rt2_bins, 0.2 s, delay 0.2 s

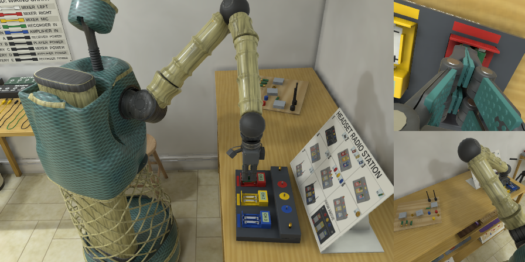R -7 -709 55, 0 0 -100, 92 39 0, 0. Base. Camera -880 -1000 901, 71 41 -57, 47 -88 -5

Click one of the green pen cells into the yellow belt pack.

0 155 136 145 128 128 126 209 128 128 128
